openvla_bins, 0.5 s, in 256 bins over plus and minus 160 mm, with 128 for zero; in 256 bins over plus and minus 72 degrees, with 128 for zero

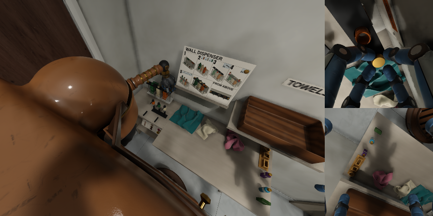R 641 347 336, 0 60 80, -70 -57 42, 195, tips 0 -110 179, 109 0 179, 0 109 179, -109 0 179. L 77 -175 1058, 23 53 82, 21 -85 49, 27, tips 0 25 178, 23 0 177, -1 -23 177, -24 0 178. Base. Head 45 53. Camera 946, 0 -60 -80

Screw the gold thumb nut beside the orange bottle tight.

128 128 128 128 128 128 255 128 128 128 128 128 128 128 128 128 128 128 128 129 128 128 106 79 51 41 128 129 128 129 128 129 128 126 128 127 128 128 128 128 128 128 128
